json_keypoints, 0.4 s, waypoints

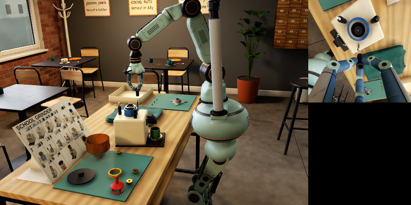R 381 182 292, -1 -1 -100, 68 -73 0, 11, tips 0 -13 145, 12 6 145, -12 7 146. Base. Camera -187 1616 738, 29 -90 -33, -95 -30 -3
{"arm": {"points": [381.9, 183.3, 411.9, 370.4, 193.3, 291.9, 391.7, 170.5, 292.0], "thumb": [0.0, -13.2, 145.4], "index": [12.3, 6.4, 145.4], "middle": [-11.9, 6.9, 145.7]}, "base": [0.0, 0.0, 0.000]}

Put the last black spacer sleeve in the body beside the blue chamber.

{"arm": {"points": [381.1, 193.4, 413.9, 373.3, 200.3, 294.0, 386.9, 185.7, 293.9], "thumb": [0.0, 0.6, 137.6], "index": [-6.7, -1.6, 134.4], "middle": [7.0, -4.2, 133.0]}}
